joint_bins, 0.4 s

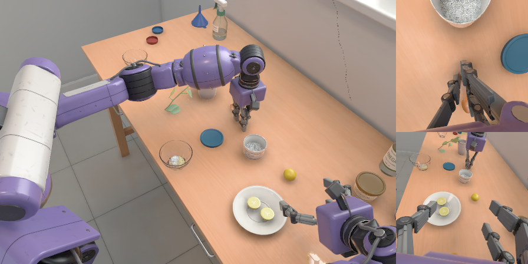R joints 87 93 -34 77 -42 78 -67, 689 -312 154, 21 76 -62, 96 -26 0, 105. L joints 120 36 -49 45 68 -103 113, 809 72 19, 0 0 -100, -99 16 0, 9. Torso joints 191. Camera 269 -508 818, 35 57 -74, 85 -52 0

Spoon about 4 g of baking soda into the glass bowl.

128 128 128 128 128 128 128 210 146 127 143 112 139 112 119 10 128
